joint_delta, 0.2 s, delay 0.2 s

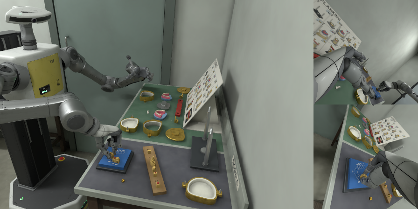R joints 66 82 -63 111 102 -47 -28, 641 -319 55, 17 -5 -98, 41 91 3, 2, tips 16 37 134, 17 61 136, 7 49 68, -11 47 60. L joints 18 42 -3 110 -77 36 -143, 570 161 194, 3 -100 -2, -99 -2 -17, 104, tips 9 10 133, 25 -112 135, 7 -113 135, -11 -113 131. Torso joints 595. Camera 952 -894 587, -22 87 -45, 96 27 4

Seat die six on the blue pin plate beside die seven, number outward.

R494497498499494506500498t502512496i502488496m500499500r500500500
